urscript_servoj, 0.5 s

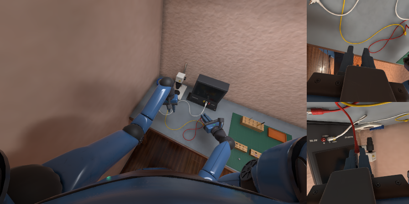R joints 45 -12 98 69 -59 93, 480 -361 958, 92 22 -33, -26 96 -7, 10. L joints -33 36 68 17 -105 23, 510 -136 1004, -17 -22 -96, -21 -94 25, 22. Torso joints 789. Base. Camera 102 -2 1703, 56 -2 -83, -3 -100 0
servoj([0.7828, -0.2095, 1.7140, 1.2124, -1.0290, 1.6281]) # right
rq_move(228) # right
servoj([-0.5732, 0.6210, 1.1898, 0.2925, -1.8282, 0.4101]) # left
rq_move(196) # left
set_torso([0.789])
set_base([0.000, 0.000, 0.0000])

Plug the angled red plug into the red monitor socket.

servoj([0.7259, -0.1934, 1.6511, 1.2118, -0.7540, 2.1924]) # right
rq_move(255) # right
servoj([-0.5732, 0.6213, 1.1890, 0.2924, -1.8278, 0.4099]) # left
